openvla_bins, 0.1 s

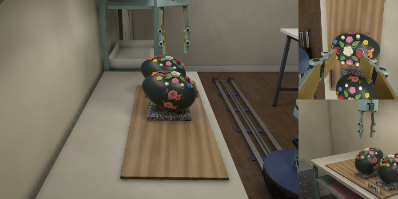R 103 -209 1073, 7 91 40, -99 0 17, 70. Base. Camera 1446, -1 -90 -43

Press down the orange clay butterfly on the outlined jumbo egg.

133 123 126 128 127 132 101 128 128 128
